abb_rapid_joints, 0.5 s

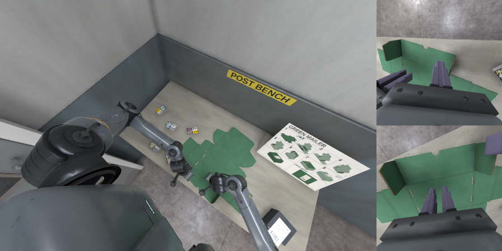R joints 34 23 -78 94 -69 -47 138, 299 -40 87, 0 10 -99, -8 99 10, 17. L joints 26 42 -85 112 -38 -43 130, 216 61 94, 3 -34 -94, -8 94 -34, 0. Torso joints 632. Base. Camera 198 45 942, 26 30 -92, 76 -65 0
T_ROB_R: MoveAbsJ [34.4,23.2,-77.9,93.6,-69.2,-46.8,138.3], vmax, fine, tool0;
T_ROB_R: g_MoveTo 16.8;
T_ROB_L: MoveAbsJ [26.3,41.7,-85.3,112.3,-38.4,-42.8,129.7], vmax, fine, tool0;
T_ROB_L: g_MoveTo 0.0;
Set_torso [632.0];
Set_base [0.0,0.0,0.0];

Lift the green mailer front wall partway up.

T_ROB_R: MoveAbsJ [37.4,7.7,-81.2,67.8,-62.6,-45.8,129.1], vmax, fine, tool0;
T_ROB_R: g_MoveTo 70.4;
T_ROB_L: MoveAbsJ [21.9,45.9,-90.3,110.7,-24.8,-40.8,118.9], vmax, fine, tool0;
Set_base [0.1,0.0,0.0];
